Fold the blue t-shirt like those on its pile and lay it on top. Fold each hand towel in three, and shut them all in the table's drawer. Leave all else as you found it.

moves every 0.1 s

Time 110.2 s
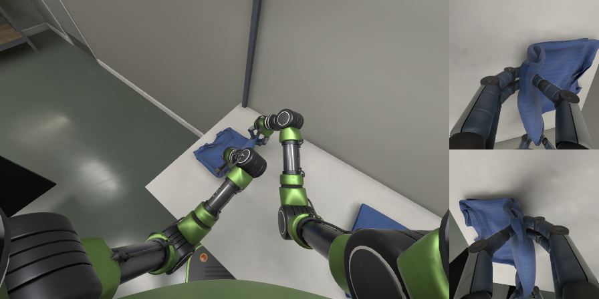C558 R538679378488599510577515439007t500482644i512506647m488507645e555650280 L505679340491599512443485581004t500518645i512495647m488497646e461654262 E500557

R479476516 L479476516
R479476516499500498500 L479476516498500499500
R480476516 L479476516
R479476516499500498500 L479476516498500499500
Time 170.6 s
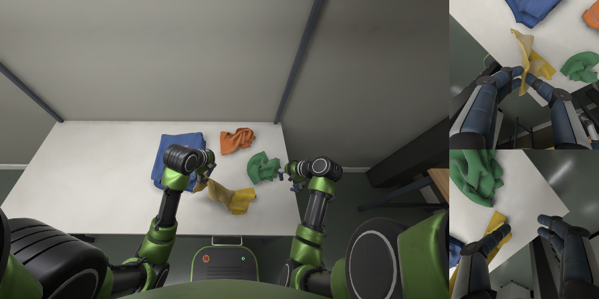C558 R569693330500600500577499436043t500469645i512530647m488530647e552657240 L481670327500600500570500572001t500508645i512491647m488490647e444657245 E500557

R482511506500483500500 L487537486
R482511507500482501500 L487538486500497500500
R482511507500483501500 L487538486500497500500
R483512507500483501500 L487537487501497500500
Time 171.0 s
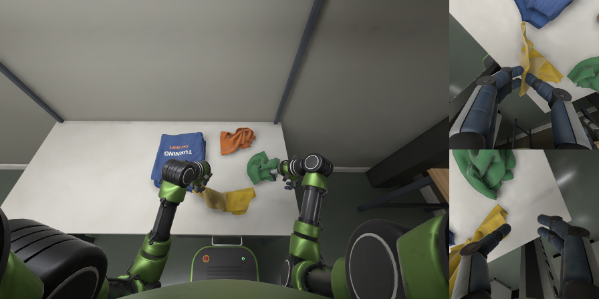C558 R563697332500600500588500453043t500469645i512530647m488530647e553657243 L476683323500600500567500574001t500508645i512491647m488490647e440656234 E500557

R483513506500483500500 L487537487501497500500
R482514506500483500500 L487537488
R482514506501483500500 L486538488500498500500
R482516505501483501500 L485538489
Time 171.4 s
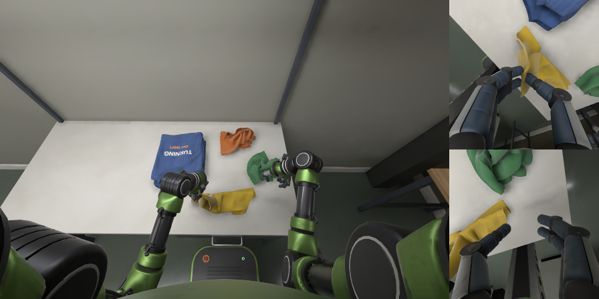C558 R558701335500600500595500469043t500469645i512530647m488530647e554657246 L472694320500600500566500575001t500508645i512491647m488490647e438655225 E500557

R482517505500483502500 L485538489
R481518505500483502500 L485537489
R481518505500483502500 L485537490
R481520504500483502500 L485537491
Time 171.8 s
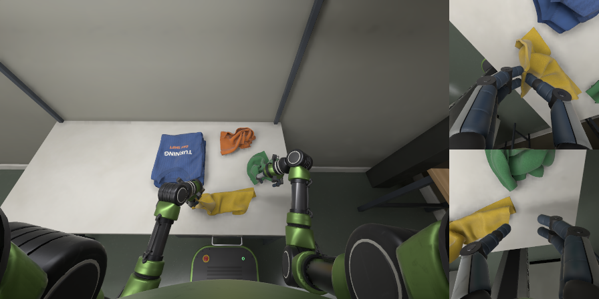C558 R551708337499600500600501491043t500469645i512530647m488530647e555657250 L467709316500600500565500576001t500508645i512491647m488490647e438653219 E500557

R481520504500483502500 L485537491
R481520504500483502500 L485538491
R481520504500483502500 L484537491
R481520505500483501500 L484537491
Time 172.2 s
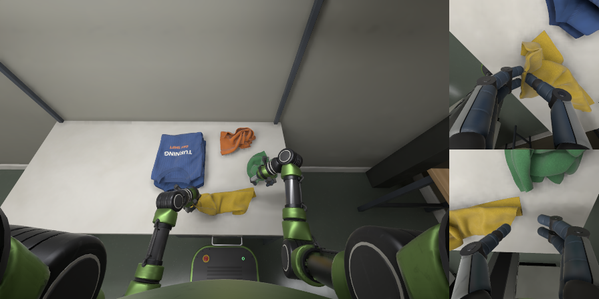C558 R544716339497600499599504511043t500469645i512530647m488530647e555657255 L462722313500600500565500576001t500508645i512491647m488490647e440652216 E500557

R482520504500484501500 L484537491
R483518504501485501500 L486534492
R486516503500488502500 L488529493
R489512502500490502500 L491522494
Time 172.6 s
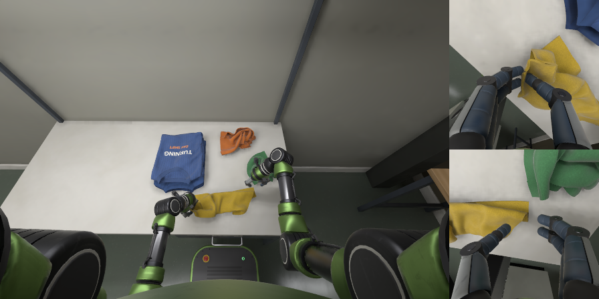C558 R539721340496600498596504527043t500469645i512530647m488530647e555656260 L457732311500600500565500576001t500508645i512491647m488490647e443652215 E500557

R492509501500493501500 L493516495
R495505500 L496509497
hold
hold
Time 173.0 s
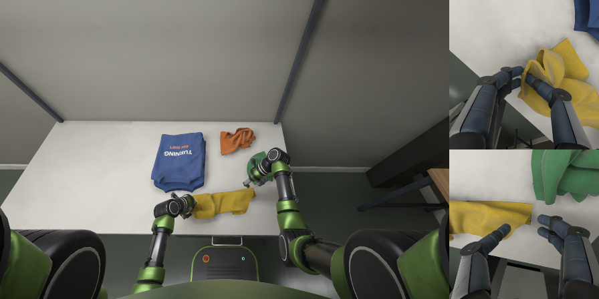C558 R537724341495600498594505533043t500469645i512530647m488530647e555656262 L456736310500600500565500576001t500508645i512491647m488490647e444652215 E500557

hold
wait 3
R500496499500503500500 L500494499
R501492498500508500500 L499488500500501500500
R502487496500514499500 L499479500500502500500
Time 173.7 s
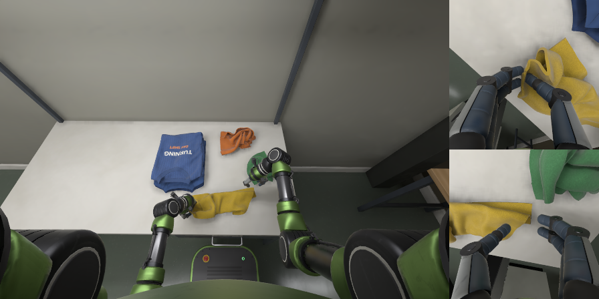C558 R537722340495600498596505528043t500469645i512530647m488530647e555656261 L456734310500600500566500575001t500508645i512491647m488490647e444652215 E500557

R503483495500519498500 L499473501500502500500
R503481494500521498500 L499469501500503500500
R503480495501522498500 L498468502500503500500
R503481495501523498500 L498467502500503500500
